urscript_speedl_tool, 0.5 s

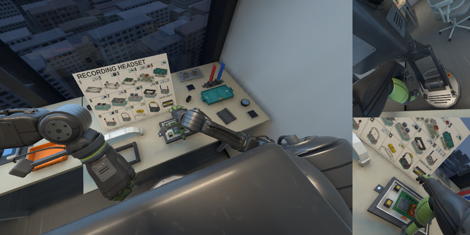R 6 562 308, 1 100 0, -37 0 93, 96, tips 15 -36 107, 21 129 107, 4 129 109, -12 124 108, -32 122 87. L -155 410 31, 0 100 0, -63 0 78, 14, tips 15 -26 124, 15 -67 125, 6 -44 74, -10 -40 66, -22 -39 59. Base. Head -20 58. Camera 622, 0 85 53, 100 0 0

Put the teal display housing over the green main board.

speedl(in_tool([-0.121, 0.050, -0.010, 0.00, 0.00, 0.00]), a=5) # right
rq_move(0) # right
set_thumb([0.001, 0.030, 0.022]) # right
set_index([0.001, -0.035, 0.026]) # right
set_middle([0.001, -0.035, 0.027]) # right
set_ring([-0.001, -0.026, 0.021]) # right
set_little([0.007, -0.025, 0.025]) # right
speedl(in_tool([0.000, 0.000, 0.000, 0.00, 0.00, 0.00]), a=5) # left
rq_move(217) # left
set_thumb([0.000, 0.000, 0.000]) # left
set_index([0.000, 0.000, 0.000]) # left
set_middle([0.000, 0.000, 0.000]) # left
set_ring([0.000, 0.000, 0.000]) # left
set_little([0.000, 0.000, 0.000]) # left
set_base([0.000, 0.000, 0.000])
set_head([0.00, 0.00])
